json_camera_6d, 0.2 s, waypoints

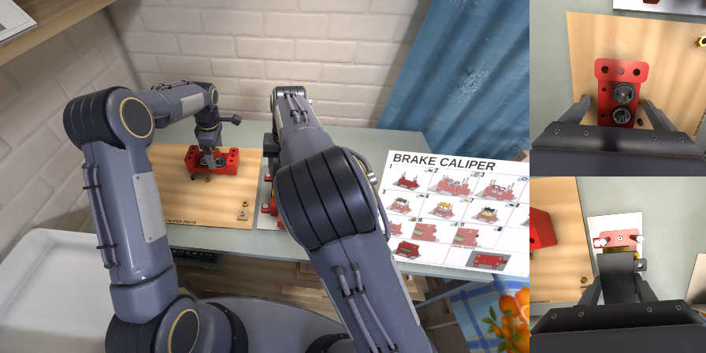R 53 -18 680, 0 64 77, 100 5 -5, 56. L -168 -76 800, 1 64 77, -10 77 -63, 98. Base. Head 12 50. Camera 1461, 0 -64 -77
{"right": {"position": [0.053, -0.018, 0.680], "rotation": [0.073, -0.765, 0.640, 0.997, 0.055, -0.048], "gripper": 0.056}, "left": {"position": [-0.168, -0.076, 0.800], "rotation": [0.995, 0.070, -0.065, -0.095, 0.768, -0.633], "gripper": 0.098}, "base": [0.000, 0.000, 0.000], "head": [0.203, 0.878]}

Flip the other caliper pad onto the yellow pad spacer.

{"right": {"position": [0.053, -0.014, 0.685], "rotation": [0.072, -0.765, 0.640, 0.997, 0.055, -0.048], "gripper": 0.047}, "left": {"position": [-0.168, -0.076, 0.800], "rotation": [0.995, 0.070, -0.065, -0.095, 0.768, -0.633], "gripper": 0.098}, "base": [0.000, 0.000, 0.000], "head": [0.203, 0.878]}
